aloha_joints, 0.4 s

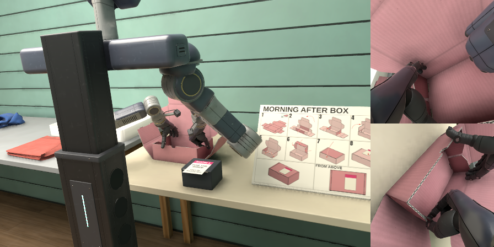R joints 35 43 -79 95 30 -71 -39, 510 -82 48, 43 -38 -82, 23 92 -30, 0, tips 13 37 124, 17 50 125, 6 45 63, -10 42 56, -22 41 51. L joints 35 40 -81 103 9 -87 59, 486 92 64, 0 1 -100, -99 -11 0, 96, tips 14 35 107, 21 -130 107, 3 -128 109, -13 -131 104, -31 -125 84. Torso joints 567. Base. Camera -767 -640 532, 86 44 -25, 43 -90 -8
[0.618, 0.703, -1.414, 1.792, 0.158, -1.520, 1.021, 1.00, 0.014, 0.035, 0.107, 0.021, -0.130, 0.107, 0.003, -0.128, 0.109, -0.013, -0.131, 0.104, -0.031, -0.125, 0.084, 0.619, 0.753, -1.386, 1.665, 0.530, -1.231, -0.681, 0.00, 0.013, 0.037, 0.124, 0.017, 0.050, 0.125, 0.006, 0.045, 0.063, -0.010, 0.042, 0.056, -0.022, 0.041, 0.051, 0.567, 0.000, 0.000, 0.000]

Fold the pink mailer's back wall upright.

[0.597, 0.646, -1.403, 1.781, 0.008, -1.595, 1.170, 1.00, 0.018, 0.025, 0.114, 0.021, -0.130, 0.107, 0.004, -0.133, 0.107, -0.012, -0.131, 0.104, -0.030, -0.125, 0.083, 0.617, 0.747, -1.393, 1.642, 0.535, -1.225, -0.687, 0.00, 0.018, 0.062, 0.114, 0.022, 0.027, 0.113, 0.006, 0.045, 0.063, -0.011, 0.042, 0.056, -0.021, 0.041, 0.052, 0.567, 0.000, 0.000, 0.000]
